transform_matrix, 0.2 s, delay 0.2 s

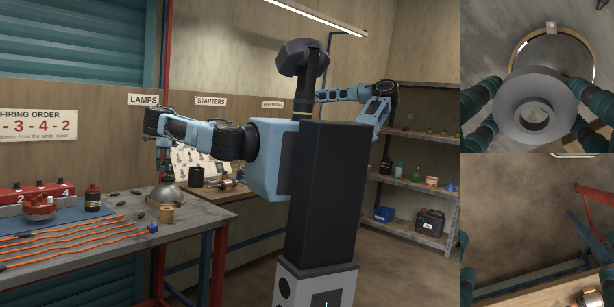R 394 -264 283, 0 0 -100, 0 100 0, 112, tips 19 -66 131, 19 66 131, -19 66 131, -19 -66 131. L 592 284 167, -1 0 -100, 97 -24 -1, 51, tips 19 31 130, 19 -36 131, -19 -38 132, -19 34 131. Base. Camera -813 641 507, 89 -42 -18, -41 -91 9
right matrix: -1.000 0.002 -0.001 0.394 0.002 1.000 -0.001 -0.264 0.001 -0.001 -1.000 0.283; gripper: 0.112; thumb: 0.019 -0.066 0.131; index: 0.019 0.066 0.131; middle: -0.019 0.066 0.131; ring: -0.019 -0.066 0.131
left matrix: 0.245 0.970 -0.009 0.592 0.970 -0.245 0.003 0.284 0.001 -0.010 -1.000 0.167; gripper: 0.051; thumb: 0.019 0.031 0.130; index: 0.019 -0.036 0.131; middle: -0.019 -0.038 0.132; ring: -0.019 0.034 0.131
base: 0.000 0.000 0.000

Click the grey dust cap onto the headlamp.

right matrix: -1.000 0.002 -0.002 0.394 0.002 1.000 0.001 -0.265 0.002 0.001 -1.000 0.283
left matrix: 0.032 0.999 -0.003 0.616 0.999 -0.032 0.004 0.253 0.004 -0.003 -1.000 0.153; gripper: 0.037; thumb: 0.019 0.004 0.121; index: 0.019 0.006 0.116; middle: -0.019 0.004 0.117; ring: -0.019 -0.006 0.116
